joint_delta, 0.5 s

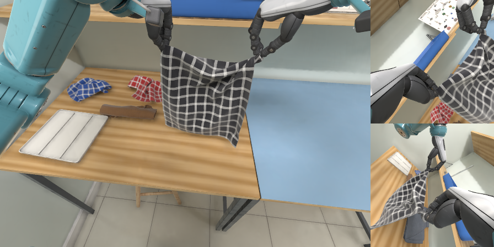R joints 115 42 -81 101 94 -62 -5, 543 -102 1162, 29 0 -96, 44 89 14, 0, tips 17 41 123, 21 56 125, 4 56 125. L joints 84 28 -42 116 44 -103 42, 543 126 1159, 29 0 -96, -93 25 -28, 0, tips 15 -44 123, 20 -55 125, 4 -52 123. Torso joints 279. Base. Head 9 49. Camera 157 13 1331, 65 10 -75, 15 -99 0

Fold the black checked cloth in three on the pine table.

R500499500501498501502500t500506498i500494498m500497499 L499501501500501501499500t502486495i500512495m500503499 B503504524
